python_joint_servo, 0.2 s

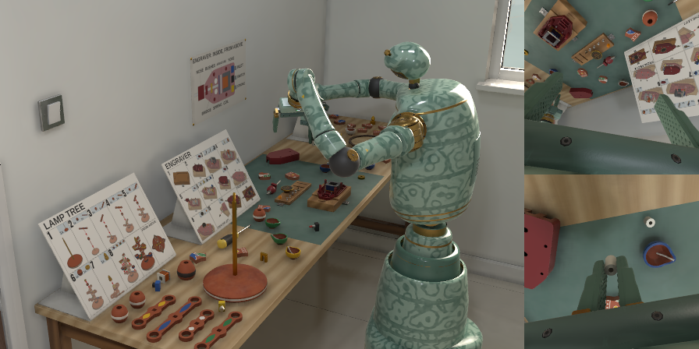R joints 92 52 -83 96 118 -109 -6, 536 -289 116, 1 0 -100, -100 10 -1, 14. L joints 87 66 -31 107 159 -135 37, 455 319 375, 24 -43 -87, 87 49 -1, 110. Torso joints 246. Base. Camera -139 2398 1079, 30 -88 -38, -95 -32 1
right.servo_j([1.600, 0.901, -1.449, 1.677, 2.060, -1.894, -0.097])
right.gripper.move(0.014)
left.servo_j([1.511, 1.153, -0.542, 1.872, 2.778, -2.360, 0.645])
left.gripper.move(0.110)
torso.move(0.246)
base.move(0.000, 0.000, 0.000)

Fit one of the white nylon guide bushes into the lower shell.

right.servo_j([1.638, 0.852, -1.481, 1.793, 2.099, -1.914, -0.007])
right.gripper.move(0.011)
left.servo_j([1.515, 1.154, -0.543, 1.872, 2.780, -2.361, 0.647])
